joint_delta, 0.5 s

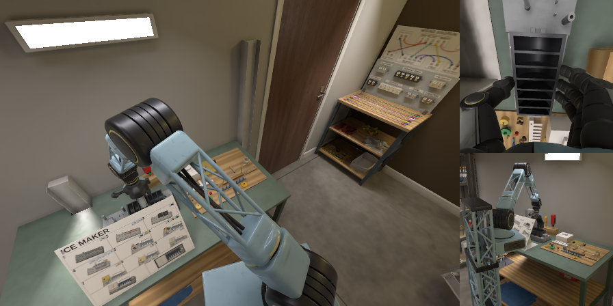R joints -44 50 -3 90 3 41 21, 608 499 105, -1 0 -100, 95 31 -1, 81, tips 0 -54 176, 30 50 178, 0 50 178, -30 50 178. Torso joints 632. Base. Camera 21 185 928, 70 -17 -69, -24 -97 0

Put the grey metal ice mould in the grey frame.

R500510501499500491500484t500517498i500489499m500489499r500489499
